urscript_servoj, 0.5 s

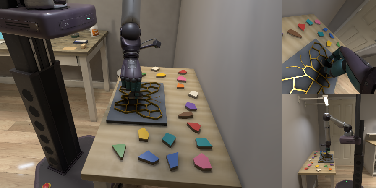R joints -45 66 -19 122 90 -20 11, 380 27 68, 1 0 -100, 45 -89 1, 9, tips 15 29 124, 16 63 126, 6 44 64, -10 41 57, -22 40 52. Torso joints 847. Base. Camera 614 -515 444, -31 78 -54, 93 38 2
servoj([-0.7869, 1.1452, -0.3275, 2.1342, 1.5637, -0.3430, 0.1971])
rq_move(230)
set_thumb([0.015, 0.029, 0.124])
set_index([0.016, 0.063, 0.126])
set_middle([0.006, 0.044, 0.064])
set_ring([-0.010, 0.041, 0.057])
set_little([-0.022, 0.040, 0.052])
set_torso([0.847])
set_base([0.000, 0.000, 0.0000])

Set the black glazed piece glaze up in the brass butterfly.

servoj([-0.7054, 1.1451, -0.1271, 1.9650, 2.0027, -0.5496, -0.1299])
rq_move(255)
set_thumb([0.016, 0.039, 0.122])
set_index([0.017, 0.053, 0.123])
set_middle([0.006, 0.044, 0.063])
set_ring([-0.010, 0.044, 0.056])
set_little([-0.021, 0.041, 0.051])
set_base([0.000, 0.000, 0.0001])
